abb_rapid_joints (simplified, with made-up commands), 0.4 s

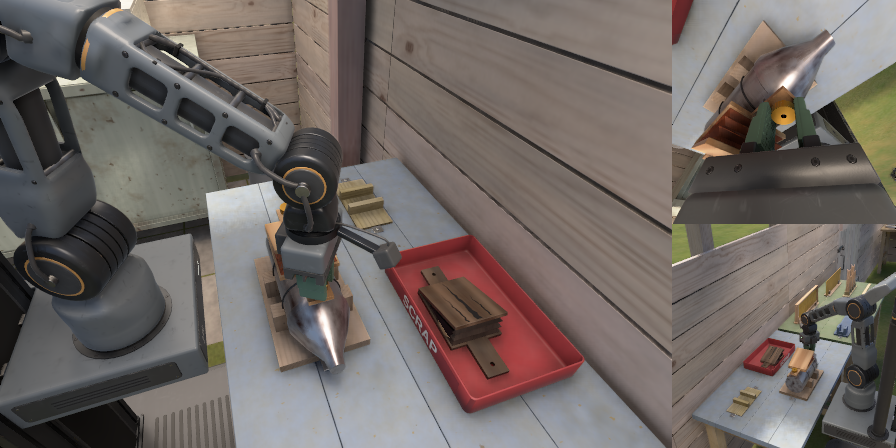R joints 25 2 122 0 56 -171, 374 -144 159, 0 0 -100, -55 -83 0, 26. Torso joints 429. Camera 290 -488 564, 24 73 -64, 95 -32 -1
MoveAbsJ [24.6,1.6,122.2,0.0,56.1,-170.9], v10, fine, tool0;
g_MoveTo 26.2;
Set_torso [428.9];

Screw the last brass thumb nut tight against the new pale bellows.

MoveAbsJ [24.8,1.7,122.2,0.0,56.1,-132.3], v10, fine, tool0;
g_MoveTo 0.0;
